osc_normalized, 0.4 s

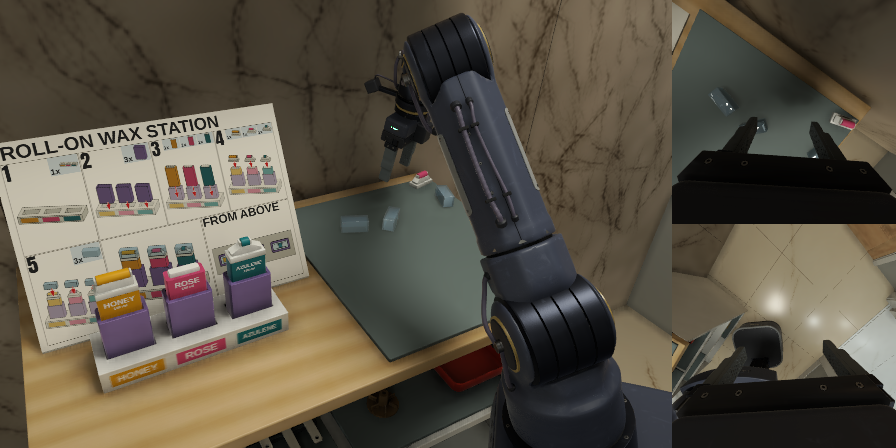R 434 -296 256, 0 0 -100, 0 -100 0, 110. L 510 474 102, 5 16 -99, 96 -29 0, 75. Base. Camera -472 318 595, 81 23 -54, 29 -96 3

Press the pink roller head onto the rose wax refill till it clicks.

[0.000, 0.000, 0.000, 0.000, 0.000, 0.000, -1.00, 0.523, -0.185, -0.130, 0.033, -0.019, -0.322, -0.37, 0.000, 0.000, 0.000]
